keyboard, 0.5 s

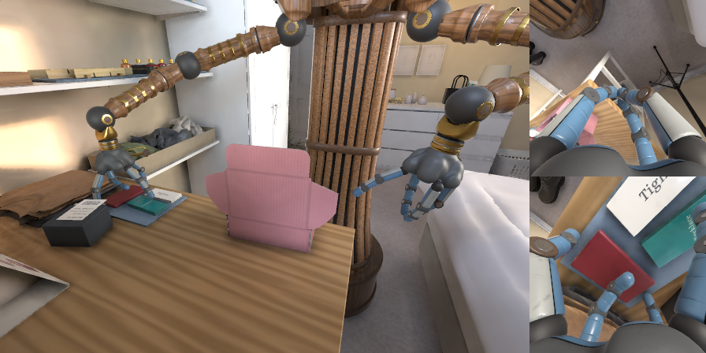R -539 448 819, 3 100 -1, -39 0 -92, 171, tips 0 -97 179, 140 0 161, 0 94 179, 20 0 143. L 378 365 550, -20 98 5, 95 20 -23, 131, tips 0 10 179, 13 0 181, 0 -140 160, -13 0 181. Base. Camera 1235, 0 42 91, 100 1 0

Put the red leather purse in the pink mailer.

R> f1 x32 thumb 0 16 0 middle 0 -18 2 L> x1
